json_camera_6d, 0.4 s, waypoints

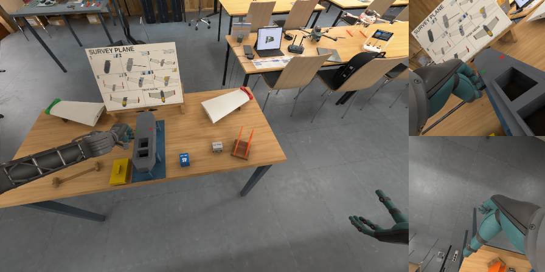R 527 228 488, 11 -41 90, -7 90 42, 96, tips 15 -12 123, 21 106 124, 4 106 125, -13 107 122. L -365 9 751, -3 39 92, 5 92 -39, 3, tips 16 -36 124, 24 -56 125, 7 -53 125, -10 -43 55. Base. Head 8 55. Camera 720, 0 -57 -82
{"right": {"position": [0.527, 0.228, 0.488], "rotation": [0.991, 0.108, -0.077, -0.066, 0.905, 0.421], "gripper": 0.096, "thumb": [0.015, -0.012, 0.123], "index": [0.021, 0.106, 0.124], "middle": [0.004, 0.106, 0.125], "ring": [-0.013, 0.107, 0.122]}, "left": {"position": [-0.365, 0.009, 0.751], "rotation": [0.998, -0.036, 0.052, 0.053, 0.918, -0.392], "gripper": 0.003, "thumb": [0.016, -0.036, 0.124], "index": [0.024, -0.056, 0.125], "middle": [0.007, -0.053, 0.125], "ring": [-0.010, -0.043, 0.055]}, "base": [0.000, 0.000, 0.000], "head": [0.138, 0.959]}

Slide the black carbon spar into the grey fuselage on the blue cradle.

{"right": {"position": [0.527, 0.228, 0.488], "rotation": [0.991, 0.108, -0.077, -0.066, 0.905, 0.421], "gripper": 0.096, "thumb": [0.015, -0.012, 0.123], "index": [0.021, 0.106, 0.124], "middle": [0.004, 0.106, 0.125], "ring": [-0.013, 0.107, 0.122]}, "left": {"position": [-0.366, 0.010, 0.751], "rotation": [0.999, -0.031, 0.040, 0.044, 0.919, -0.393], "gripper": 0.022, "thumb": [0.015, -0.027, 0.124], "index": [0.024, -0.065, 0.125], "middle": [0.007, -0.066, 0.125], "ring": [-0.010, -0.042, 0.059]}, "base": [0.000, 0.000, 0.000], "head": [0.138, 0.959]}
